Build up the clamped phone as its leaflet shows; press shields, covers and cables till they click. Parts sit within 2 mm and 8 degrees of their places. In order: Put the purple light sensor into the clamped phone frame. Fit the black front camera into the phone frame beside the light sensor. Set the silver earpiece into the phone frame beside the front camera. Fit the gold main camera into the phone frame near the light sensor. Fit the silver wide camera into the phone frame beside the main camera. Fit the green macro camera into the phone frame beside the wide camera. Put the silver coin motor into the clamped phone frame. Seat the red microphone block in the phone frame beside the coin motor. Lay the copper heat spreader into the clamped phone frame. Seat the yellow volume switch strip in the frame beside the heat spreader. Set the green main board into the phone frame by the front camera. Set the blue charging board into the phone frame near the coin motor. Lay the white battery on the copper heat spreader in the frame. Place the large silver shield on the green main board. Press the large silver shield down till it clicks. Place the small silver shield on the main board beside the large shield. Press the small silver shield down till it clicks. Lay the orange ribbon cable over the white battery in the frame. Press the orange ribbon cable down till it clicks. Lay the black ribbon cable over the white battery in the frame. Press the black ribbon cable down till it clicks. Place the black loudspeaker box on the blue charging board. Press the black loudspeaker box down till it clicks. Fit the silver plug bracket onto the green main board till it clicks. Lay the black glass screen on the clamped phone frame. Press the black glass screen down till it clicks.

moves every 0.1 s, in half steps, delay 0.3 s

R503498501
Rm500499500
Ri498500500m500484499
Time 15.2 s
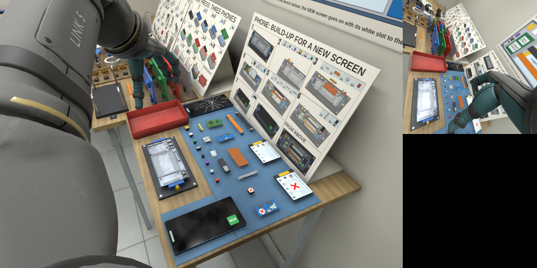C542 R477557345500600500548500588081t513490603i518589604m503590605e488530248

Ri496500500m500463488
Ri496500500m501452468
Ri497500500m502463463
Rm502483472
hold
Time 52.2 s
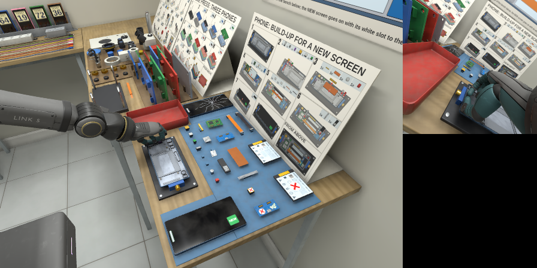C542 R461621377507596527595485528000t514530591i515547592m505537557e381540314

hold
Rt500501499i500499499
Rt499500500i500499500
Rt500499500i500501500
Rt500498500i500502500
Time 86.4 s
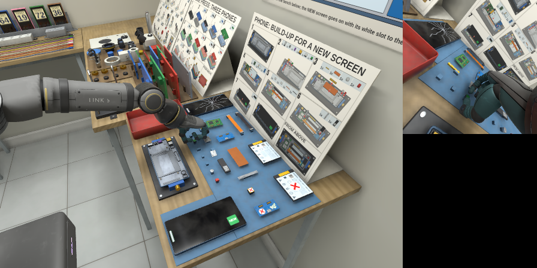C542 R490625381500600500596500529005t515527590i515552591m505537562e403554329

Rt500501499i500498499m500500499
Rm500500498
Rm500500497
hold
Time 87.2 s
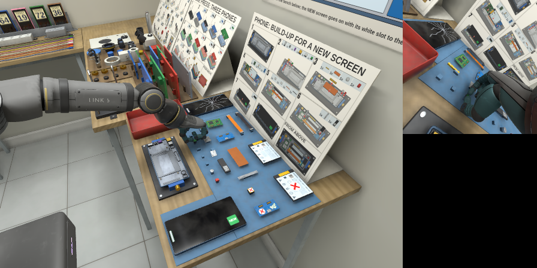C542 R490624381500600500596500529000t515530590i515548591m505537559e403554329

R467458479511500517500i500498499
R443470463517500530500
R433484460518500536500
R444494465515500531500
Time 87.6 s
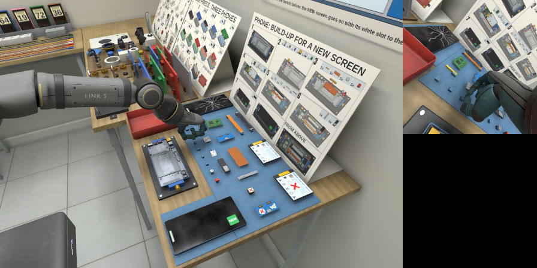C542 R487619380496600502596503529000t515530590i515548591m506537558e402549327

R464498478510500520500
hold
hold
hold
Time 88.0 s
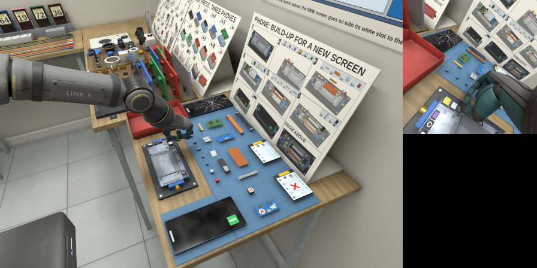C542 R477617375479597512594517530000t515530590i515548591m506537557e402537319

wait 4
R499502498
R498504497
R492510495
R490514492
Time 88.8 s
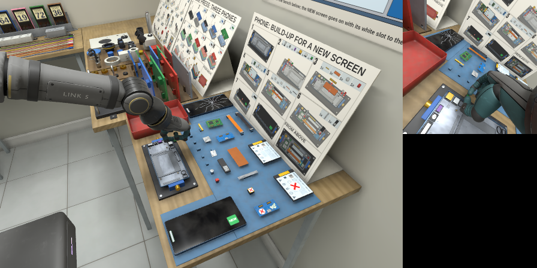C542 R476617374478597513594517531000t515530590i515548591m506537557e402536319

R488514493502498499500
R494510494
R496506498
R499504498
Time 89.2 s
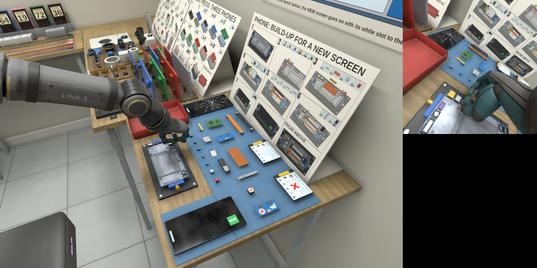C542 R474619373478597513594517531000t515530590i515548591m506537557e401536318

R501504497
R502506499
R502504499
R502502499
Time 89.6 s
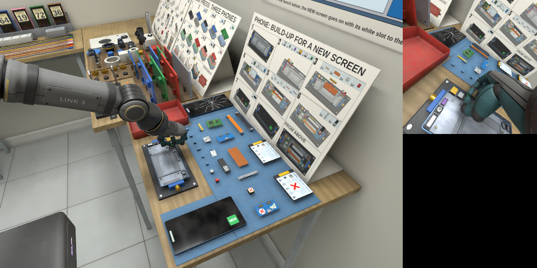C542 R474620373478597513593517531000t515530590i515548591m506537557e401536318

R505498497
R507498496
R507498496
hold
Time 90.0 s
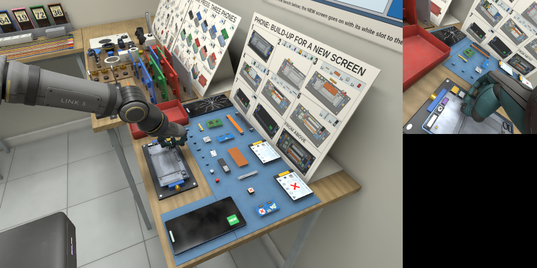C542 R474621373478597513593517531000t515530590i515548591m506537557e402536318

hold
hold
Rt500501500i500499500
Rt500501500i500501500
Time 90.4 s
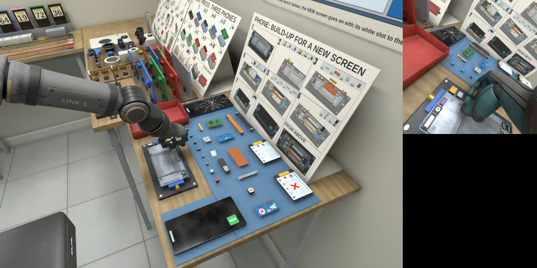C542 R474621373478597513593517531000t515530590i516547591m506537557e402536318

R502500499t500498500
Rt500497500i500503500
Ri500503500
Ri500503500m500500502
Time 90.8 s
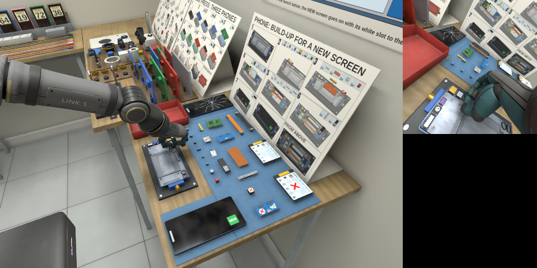C542 R474621373478597513593517531000t515530590i516548591m506537557e402536318

Rm500500504
hold
R501496497m500500503
R501492497
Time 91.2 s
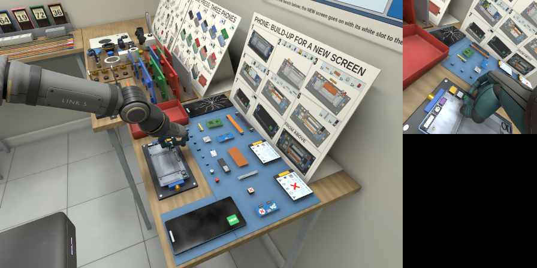C542 R474621373478597513593517531004t515527590i516551591m506536559e402536318

R501488497493500490500
R501482494484498475500
R498480494479496464500
R498482494480496465500
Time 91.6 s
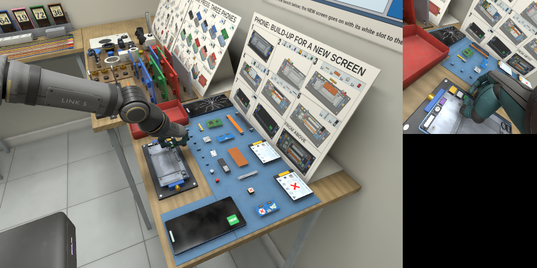C542 R474620373478597513593517531004t515527590i516551591m506536562e401536318

R500490496488498477500
R501496497492500488500
R502498499
hold
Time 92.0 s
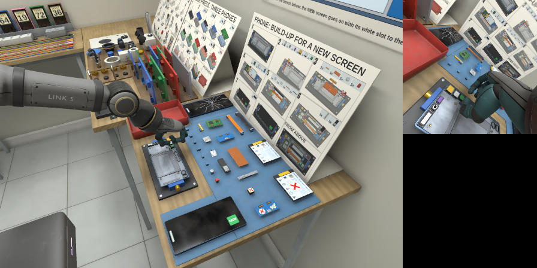C542 R475617372497600502595503532004t515527590i516551591m506536562e390542320

hold
hold
hold
hold
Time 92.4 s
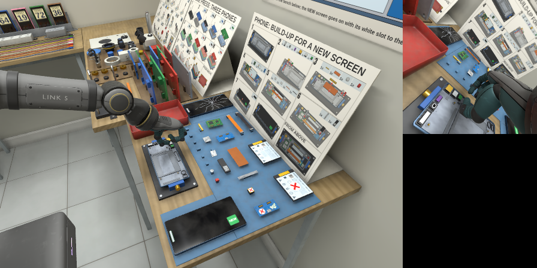C542 R475617371500600499595500532004t515527590i516551591m506536562e389543320

R507500493i499501501
R516500485
R540500467500496500500
R563500450
R589500431500494500500
R601502420500492500500
R602506422500492500500
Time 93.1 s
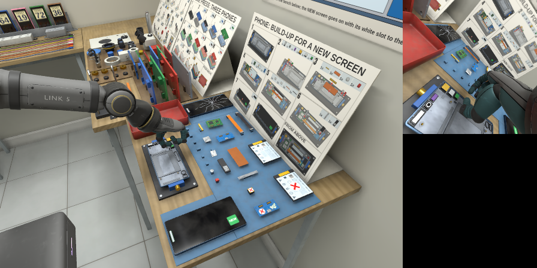C542 R478617368500600499594500533005t515527590i515552592m506536562e394540320

R590512430502492499500
R563516450
R539514468
R517510486
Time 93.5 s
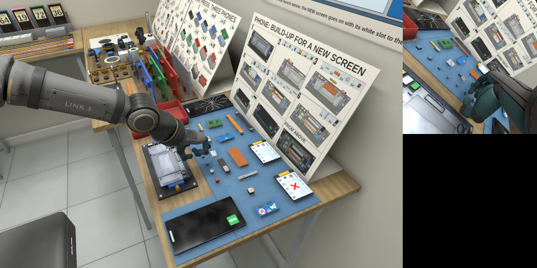C542 R497619354500600499593500537005t515527590i515552592m506536562e411532315

hold
hold
hold
hold
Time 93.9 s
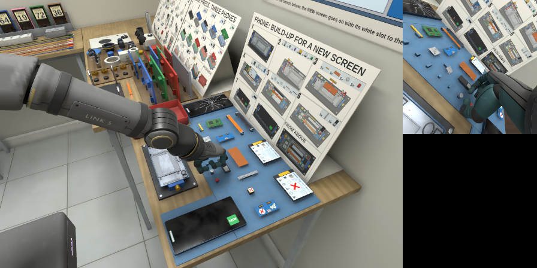C542 R502621350500600500592500538005t515527590i515552592m506536562e418531313

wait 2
R501504502
R503508505
R503516508
R504520509
R502518506
